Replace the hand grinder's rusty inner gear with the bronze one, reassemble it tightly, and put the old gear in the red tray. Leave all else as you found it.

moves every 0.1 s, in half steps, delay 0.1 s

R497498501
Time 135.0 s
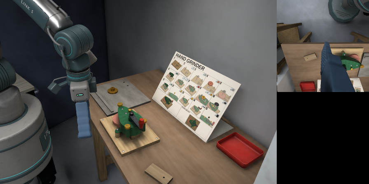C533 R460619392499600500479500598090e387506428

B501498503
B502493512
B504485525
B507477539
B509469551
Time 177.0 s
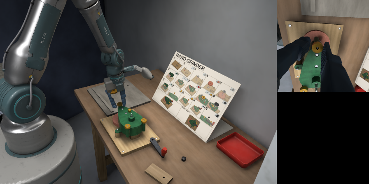C533 R483666478513599504596486525030e443519442

hold
hold
hold
hold
R497498503500466500500
R495498507500430500500
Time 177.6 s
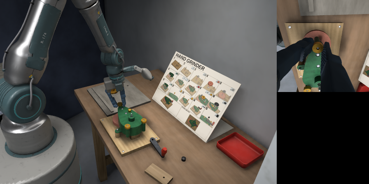C533 R483666478513599503597486522023e443519442

R494498508501410498500
R492498508501410498500
R491498505501410498500
R489498504500408500500
R488498503500406500500
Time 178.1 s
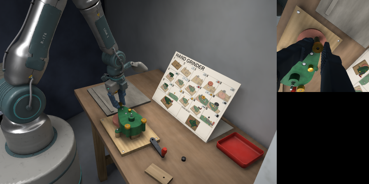C533 R481666480508599511560487579023e444518440

R488498502500402500500
R487498499500394500500
R486498498500384500500
R485498494500378500500
R484498491500374500500
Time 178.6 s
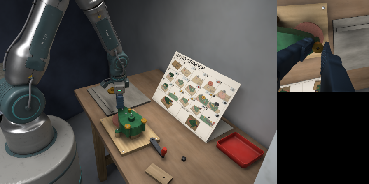C533 R479666481497599513477486596023e447519439

R488498488500372500500
R489498485500370500500
R492498483498370499500
R496498483498372499500
R499498482498372499500
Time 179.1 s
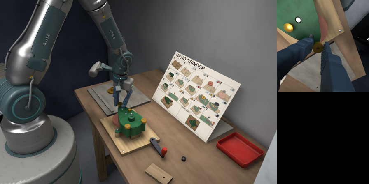C533 R476666478487599504403486521023e449521441

R503498484498372499500
R506498485498372499500
R508498486498372499500
R511498489499372497500
R512498492499372497500
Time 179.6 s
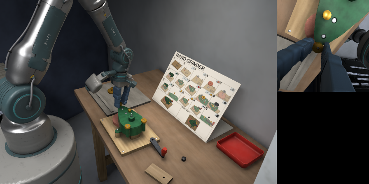C533 R477666475491599489439486422023e447522444

R513498495498372499500
R514498497498372499500
R514498502500372500500
R513498506499372497510
R509498504499402497507
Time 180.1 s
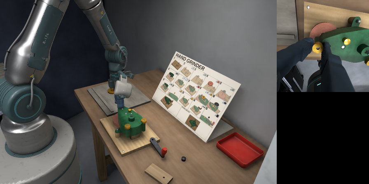C533 R481666475506599488544487411023e445521445

R504498502501452498500
R499498502500488500500
hold
hold
R496498494501552498500
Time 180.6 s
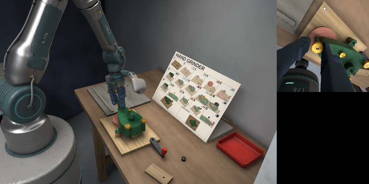C533 R482666475511599491578486439030e444520444

R492498488503602499500
R486498487502628501500
R482498490501628503500
R482498497499628502500
R482498501499630502500
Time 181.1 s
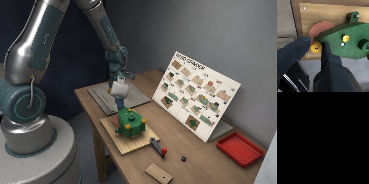C533 R480666474502599487513487402030e445521444

R481498505499628502500
R483498508502628501500
R486498512502628501500
R490498513502628501500
R494498515502628501500
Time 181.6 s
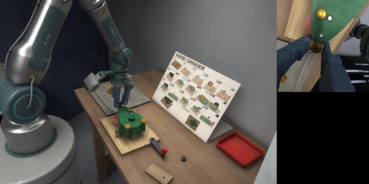C533 R476666475489599492417487446030e448521443

R497498516502628501500
R502496516502628501500
R504496515502628501500
R507496514503628499500
R511498511503628499500
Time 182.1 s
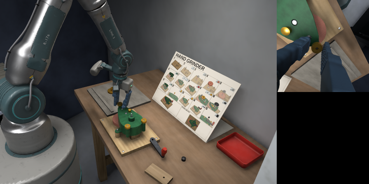C533 R476666480488599506416487552030e448520441

R512498507503624499500
R515498504503622499500
R514498502503614499500
R513496499503606499500
R511496496500598500500
